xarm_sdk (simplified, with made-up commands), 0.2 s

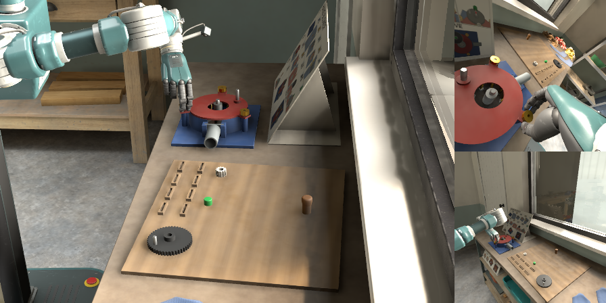R 456 76 76, -1 0 -100, 26 -97 -1, 23, tips 15 27 125, 24 65 125, 6 66 126, -10 42 56, -22 42 51. Base. Camera 620 -1741 906, -2 88 -47, 100 1 -3
arm.set_servo_cartesian([455.6, 76.1, 76.1, -179.6, 0.5, 14.8])
arm.set_gripper_position(205)
arm.move_thumb(14.8, 27.0, 124.6)
arm.move_index(24.1, 64.6, 125.5)
arm.move_middle(5.8, 65.8, 126.4)
arm.move_ring(-10.4, 42.3, 56.0)
arm.move_little(-22.1, 42.2, 50.8)
base.move(0.0, 0.0, 0.0)

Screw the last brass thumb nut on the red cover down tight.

arm.set_servo_cartesian([455.7, 76.5, 75.9, -179.5, 0.5, 15.0])
arm.set_gripper_position(297)
arm.move_thumb(14.8, 23.0, 124.6)
arm.move_index(24.0, 70.8, 125.5)
arm.move_middle(5.8, 71.2, 125.3)
arm.move_ring(-10.4, 40.3, 62.0)
arm.move_little(-21.1, 40.2, 55.8)
base.move(-0.1, 0.0, 0.0)
